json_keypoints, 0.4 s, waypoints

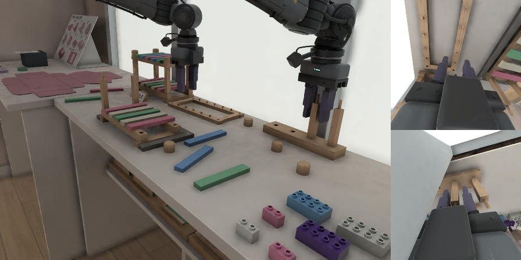R 518 -347 85, 0 0 -100, -5 -100 0, 32. L 432 52 82, 0 0 -100, -100 -8 0, 38. Base. Camera -133 -715 308, 58 73 -36, 79 -61 2
{"right": {"points": [517.7, -347.7, 204.7, 519.1, -321.2, 84.8, 516.5, -373.3, 84.6]}, "left": {"points": [431.7, 52.1, 201.7, 402.6, 49.9, 81.7, 460.6, 54.5, 81.7]}, "base": [0.0, 0.0, 0.000]}

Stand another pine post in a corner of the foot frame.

{"right": {"points": [517.3, -347.4, 203.5, 518.1, -336.9, 83.5, 517.1, -357.1, 83.5]}, "left": {"points": [431.8, 52.2, 201.9, 402.6, 50.0, 82.0, 460.7, 54.6, 81.9]}, "base": [0.0, 0.1, 0.000]}
